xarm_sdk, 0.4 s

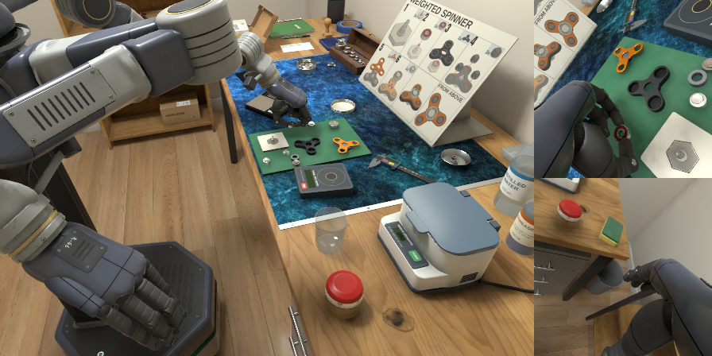R 267 -470 187, 0 0 -100, 94 -34 0, 96, tips 15 -12 123, 21 106 124, 4 106 125, -13 107 122, -28 104 102. L 544 137 32, 0 0 -100, -97 26 0, 8, tips 18 -30 106, 18 -63 108, 6 -44 65, -10 -42 57, -22 -42 52. Base. Camera 429 -732 594, 3 76 -65, 100 -9 -5
right.set_servo_cartesian([266.6, -470.4, 186.7, -179.8, -0.1, 70.0])
right.set_gripper_position(850)
right.move_thumb(15.0, -12.0, 123.1)
right.move_index(21.1, 105.7, 124.2)
right.move_middle(4.0, 106.3, 125.3)
right.move_ring(-12.5, 106.7, 121.6)
right.move_little(-28.2, 104.4, 102.2)
left.set_servo_cartesian([544.4, 136.6, 32.1, -179.9, 0.1, -105.0])
left.set_gripper_position(73)
left.move_thumb(17.7, -30.5, 106.2)
left.move_index(17.7, -63.0, 107.8)
left.move_middle(6.2, -44.3, 64.7)
left.move_ring(-10.4, -41.9, 57.1)
left.move_little(-21.9, -41.6, 51.9)
base.move(0.0, 0.0, 0.0)

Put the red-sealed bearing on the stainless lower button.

right.set_servo_cartesian([266.6, -470.5, 186.8, -179.8, -0.1, 70.0])
left.set_servo_cartesian([496.8, 107.1, 42.9, -180.0, 0.0, -104.9])
left.set_gripper_position(0)
left.move_thumb(18.2, -32.1, 104.8)
left.move_index(18.2, -58.1, 105.7)
left.move_middle(6.2, -44.5, 65.3)
left.move_ring(-10.7, -42.1, 56.9)
left.move_little(-21.5, -41.6, 51.8)
base.move(-0.1, 0.2, 0.0)
